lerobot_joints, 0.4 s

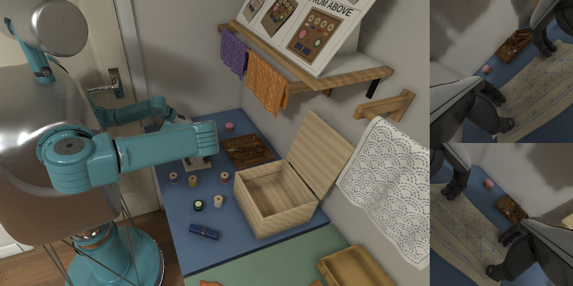R joints 91 6 -122 96 -138 77 -57, 475 -19 14, -1 -2 -100, 98 -22 0, 54, tips 15 13 124, 21 81 125, 4 82 125. L joints 24 17 -28 106 10 -75 21, 508 146 15, 1 1 -100, -98 20 -1, 38, tips 16 -21 124, 21 -73 126, 4 -74 125. Torso joints 277. Base. Camera 119 -704 807, 41 63 -67, 85 -53 2
{"right_j1.pos": 90.6, "right_j2.pos": 5.5, "right_j3.pos": -121.5, "right_j4.pos": 96.4, "right_j5.pos": -138.4, "right_j6.pos": 77.0, "right_j7.pos": -57.2, "right_grip.pos": 56, "right_thumb_x.pos": 15.3, "right_thumb_y.pos": 13.1, "right_thumb_z.pos": 123.7, "right_index_x.pos": 21.2, "right_index_y.pos": 81.2, "right_index_z.pos": 124.8, "right_middle_x.pos": 3.5, "right_middle_y.pos": 82.3, "right_middle_z.pos": 124.6, "left_j1.pos": 23.8, "left_j2.pos": 17.5, "left_j3.pos": -28.3, "left_j4.pos": 105.7, "left_j5.pos": 9.6, "left_j6.pos": -75.0, "left_j7.pos": 21.2, "left_grip.pos": 39, "left_thumb_x.pos": 15.7, "left_thumb_y.pos": -21.0, "left_thumb_z.pos": 124.2, "left_index_x.pos": 20.8, "left_index_y.pos": -73.3, "left_index_z.pos": 125.5, "left_middle_x.pos": 3.9, "left_middle_y.pos": -74.0, "left_middle_z.pos": 125.4, "t1.pos": 276.6, "forward.pos": 0.0, "left.pos": 0.0, "turn_left.pos": 0.0}

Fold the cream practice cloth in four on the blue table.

{"right_j1.pos": 90.3, "right_j2.pos": 5.4, "right_j3.pos": -121.7, "right_j4.pos": 96.5, "right_j5.pos": -138.4, "right_j6.pos": 77.1, "right_j7.pos": -57.0, "right_grip.pos": 70, "right_thumb_x.pos": 14.2, "right_thumb_y.pos": 5.8, "right_thumb_z.pos": 124.6, "right_index_x.pos": 21.3, "right_index_y.pos": 86.3, "right_index_z.pos": 125.5, "right_middle_x.pos": 4.7, "right_middle_y.pos": 87.1, "right_middle_z.pos": 126.0, "left_j1.pos": 23.3, "left_j2.pos": 17.7, "left_j3.pos": -28.3, "left_j4.pos": 105.6, "left_j5.pos": 9.5, "left_j6.pos": -75.0, "left_j7.pos": 21.2, "left_grip.pos": 53, "left_thumb_x.pos": 14.5, "left_thumb_y.pos": -13.4, "left_thumb_z.pos": 124.1, "left_index_x.pos": 20.7, "left_index_y.pos": -79.2, "left_index_z.pos": 125.5, "left_middle_x.pos": 3.9, "left_middle_y.pos": -78.3, "left_middle_z.pos": 125.4, "t1.pos": 276.2, "forward.pos": 0.0, "left.pos": 0.0, "turn_left.pos": 0.0}
